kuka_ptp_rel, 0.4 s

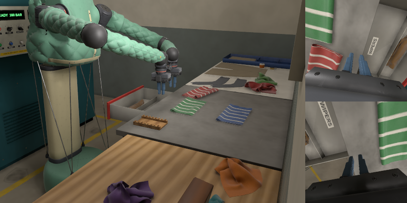R joints 85 23 -108 103 78 -71 -10, 696 50 877, 5 0 -100, 100 6 5, 15. L joints 52 50 -67 114 63 -91 -28, 682 231 877, 5 1 -100, -100 -6 -5, 18. Torso joints 754. Base. Camera 1506 -1450 1393, -48 82 -32, 86 51 2

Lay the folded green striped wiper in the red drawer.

R: PTP_REL {A1 -0.45, A2 -0.56, A3 0.71, A4 -9.34, A5 4.32, A6 0.76, A7 -9.69}
L: PTP_REL {A1 2.89, A2 -6.57, A3 -0.15, A4 -10.84, A5 1.36, A6 -0.48, A7 -4.50}
L: GRIP(13.1)
